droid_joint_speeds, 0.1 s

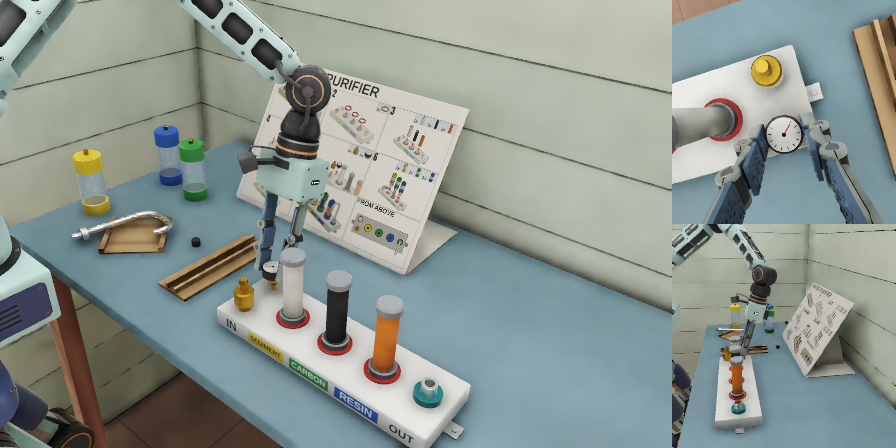R joints -9 46 -50 103 28 61 130, 390 -227 925, -27 0 -96, 3 100 -1, 36. Torso joints 377. Base. Camera -163 -768 1471, 68 52 -52, 63 -78 4

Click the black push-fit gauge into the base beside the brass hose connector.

[0.02, 0.03, 0.02, 0.00, 0.02, -0.03, -0.01, 0.80, 0.000, 0.000, 0.000, 0.00]
